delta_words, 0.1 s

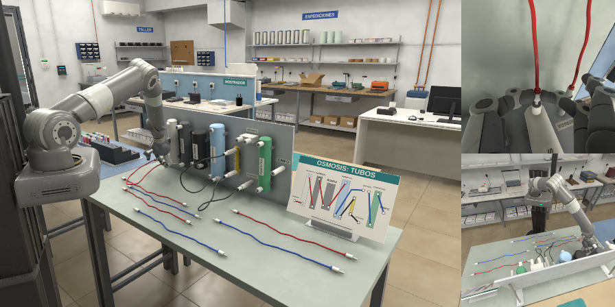R -380 591 1624, -6 90 43, -72 -34 61, 6, tips 0 -17 158, 30 92 177, 0 12 161, -30 92 177. Base. Camera 670, 0 31 95, 100 1 0

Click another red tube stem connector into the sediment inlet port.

R right 2 away 3 close 6t500510494i500502499m500482489r500502499 B500500500
